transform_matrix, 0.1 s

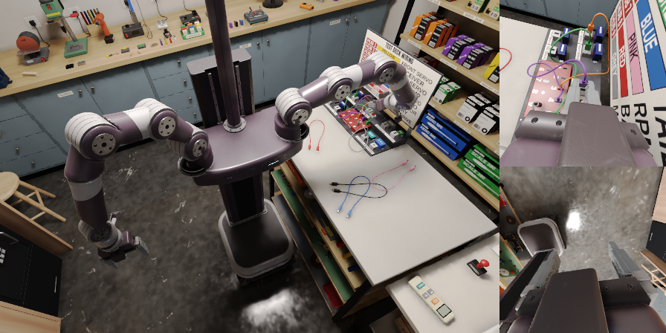R 237 -498 121, 0 0 -100, 0 -100 0, 94. L -79 707 113, -77 5 -64, 2 100 6, 15. Base. Camera 711 -175 978, -61 17 -78, 36 93 -8
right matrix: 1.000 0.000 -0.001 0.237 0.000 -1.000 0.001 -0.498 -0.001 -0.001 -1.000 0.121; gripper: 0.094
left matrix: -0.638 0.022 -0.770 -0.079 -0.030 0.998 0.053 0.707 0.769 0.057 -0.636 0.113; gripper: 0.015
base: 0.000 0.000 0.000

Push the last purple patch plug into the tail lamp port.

right matrix: 1.000 0.000 0.000 0.237 0.000 -1.000 0.002 -0.498 0.000 -0.002 -1.000 0.121
left matrix: -0.639 0.026 -0.769 -0.079 -0.030 0.998 0.058 0.707 0.769 0.060 -0.637 0.111; gripper: 0.000
